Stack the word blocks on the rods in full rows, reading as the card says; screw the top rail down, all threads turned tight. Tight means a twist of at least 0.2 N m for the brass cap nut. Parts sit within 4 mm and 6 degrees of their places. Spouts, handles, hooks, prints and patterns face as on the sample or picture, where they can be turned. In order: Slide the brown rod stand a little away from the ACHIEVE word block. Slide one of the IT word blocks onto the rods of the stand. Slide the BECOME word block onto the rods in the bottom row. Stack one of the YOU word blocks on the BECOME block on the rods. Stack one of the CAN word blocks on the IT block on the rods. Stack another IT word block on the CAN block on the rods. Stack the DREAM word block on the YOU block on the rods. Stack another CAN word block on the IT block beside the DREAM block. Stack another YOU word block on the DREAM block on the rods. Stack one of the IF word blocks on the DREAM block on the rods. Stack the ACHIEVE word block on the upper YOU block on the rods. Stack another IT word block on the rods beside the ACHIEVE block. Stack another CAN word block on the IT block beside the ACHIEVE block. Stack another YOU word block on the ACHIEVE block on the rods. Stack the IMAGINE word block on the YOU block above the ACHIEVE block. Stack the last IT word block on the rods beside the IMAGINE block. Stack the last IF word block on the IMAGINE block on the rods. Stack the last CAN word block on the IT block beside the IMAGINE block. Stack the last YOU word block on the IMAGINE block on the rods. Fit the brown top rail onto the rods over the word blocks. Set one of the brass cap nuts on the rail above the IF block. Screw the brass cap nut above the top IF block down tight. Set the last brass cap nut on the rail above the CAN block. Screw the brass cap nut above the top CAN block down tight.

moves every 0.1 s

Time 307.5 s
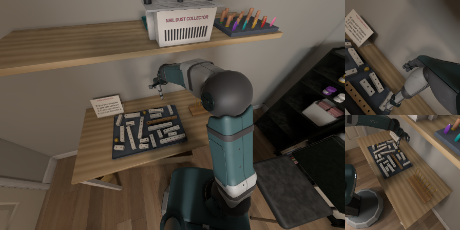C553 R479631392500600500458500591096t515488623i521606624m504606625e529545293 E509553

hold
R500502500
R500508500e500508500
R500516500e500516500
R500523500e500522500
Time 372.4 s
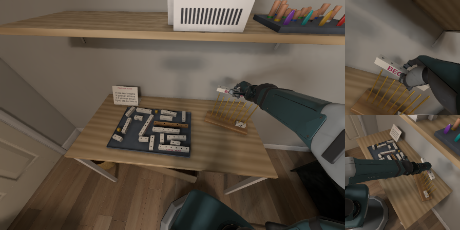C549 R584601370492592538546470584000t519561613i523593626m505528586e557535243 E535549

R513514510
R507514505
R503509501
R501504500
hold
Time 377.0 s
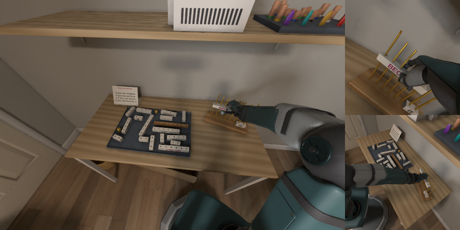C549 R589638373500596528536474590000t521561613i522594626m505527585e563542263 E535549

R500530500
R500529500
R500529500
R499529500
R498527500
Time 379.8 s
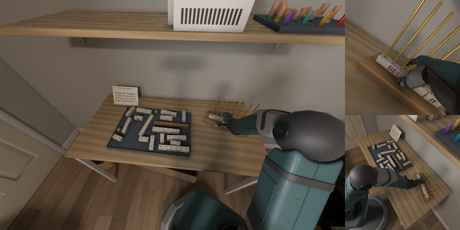C549 R588663373499596528536474589008t515549620i523616620m505529580e567551278 E535549

R500503499t493492502i501503499
R500497499t494495500i501504498
R500489500
R500476500t495495501i500502499
R500466500t499498500
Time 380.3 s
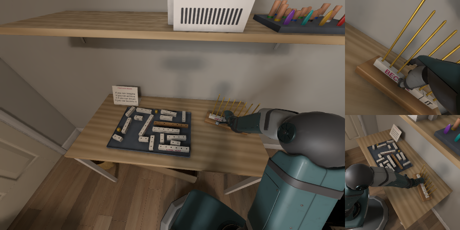C549 R588658373499596528536474590011t515548620i523619618m505528580e566549275 E535549

R500467500t501499500
R500482501t502500500
R500495501t501500500
hold
R500498500
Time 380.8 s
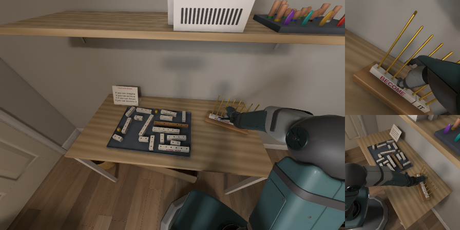C549 R588649373499596528536474590012t517548620i523620618m506529579e565546270 E535549

R500493500m500500499
R500485500
R500476500
R500469500
R500462500
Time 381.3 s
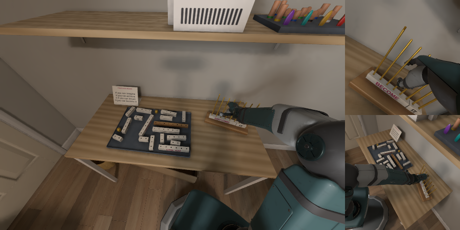C549 R588638373499596528536474590012t517548620i523620618m506529578e563542265 E535549

R500457500m501500499
R500455500
R500457500
R500465500
R500475500
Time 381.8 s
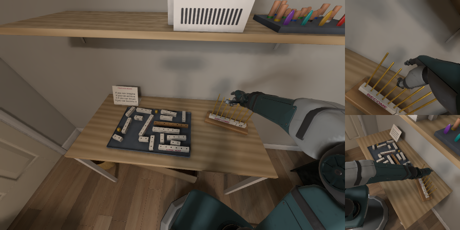C549 R588618373499596528536474590012t517548620i523620618m506529578e560538255 E535549

R500488500
hold
hold
R500491500t499494502i500495503m500502508
R500480500t498476505i501475508m500535545
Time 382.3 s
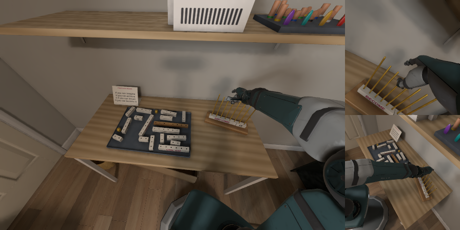C549 R588613373499596528536474590013t517545621i523616620m506530583e560537253 E535549

R499471500499499499500m500541546
R496470500497497498500t498476502i500478503
R490477499492491494500t499483500i500487500
R483486498488485490500i500489500
R476493497483478486500t500499500i500487500
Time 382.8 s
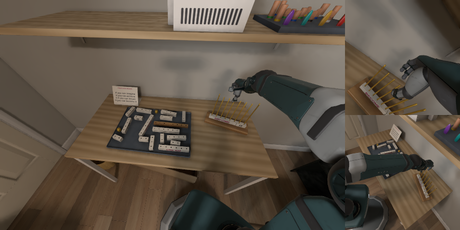C549 R583602372507599515519484597048t515515624i524585625m506570625e558537250 E535549

R471497495480473484500t500508500i500487500
R469498494480471485500t500504500i500488500
R470499494481471486500t500505500i500495500
R474502495484474488500t500503500i500495500
R477506495486476490500t500504499i500499499m500498499
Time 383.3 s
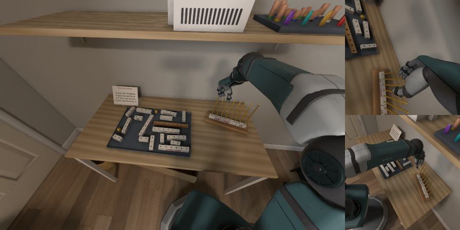C549 R571602368530595492470517594034t515522625i524571625m506570625e557539258 E535549

R475514494485473490500t500502500i500498500m501500500
R472521492483469490500
R470526491482465490500m500501500
R469527489482464491500
R470527488482463492500
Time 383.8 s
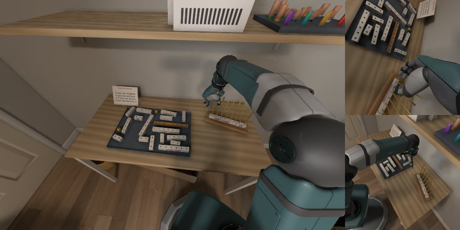C549 R557613363552585490430549552032t515524625i524570625m506570625e553543267 E535549

R470527488483462494500
R471527488483462495500
R472526487482462497500
R473526487482462498500
R474526487482462500500
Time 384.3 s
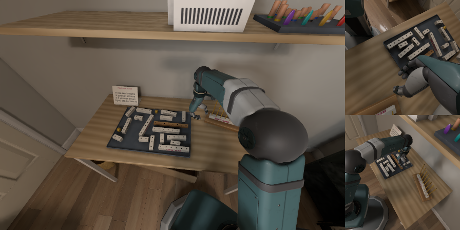C549 R542627357560580504422560480032t515524625i524570625m506570625e546549277 E535549

R475526486482462501500
R476526486481462503500
R477526487480463504500
R477526487479464506500
R477526487479465507500
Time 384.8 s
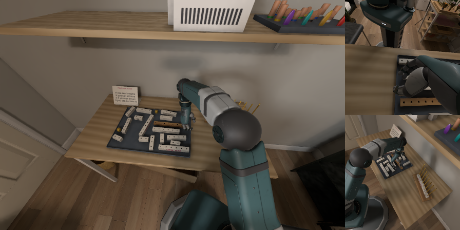C549 R529641350548587512455536418032t515524625i524570625m506570625e538559286 E535549

R478525488479466509500
R480523489480470509500
R483521491482475509500
R487520493486481507500
R492519496490487505500
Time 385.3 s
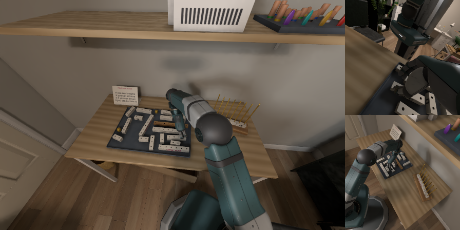C549 R519653345530595501495503400032t515524625i524570625m506570625e529570294 E535549

R496516498495494503500
R499511499498498501500
R500505499
hold
R500500500
hold
R501501500
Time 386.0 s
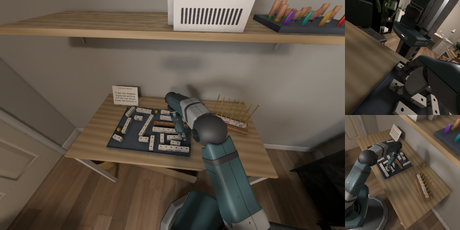C549 R518657345529596499498500400032t515524625i524570625m506570625e528574296 E535549

R501506500
R501511500
R501514500500501500500
R501514499
R500512499
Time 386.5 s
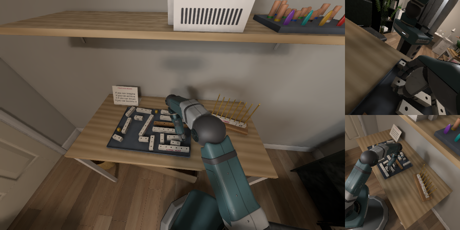C549 R519662345529596499498500400032t515524625i524570625m506570625e528576297 E535549

R500508500
hold
hold
hold
R500500500500500500500t500505500i500495500m500496500
hold
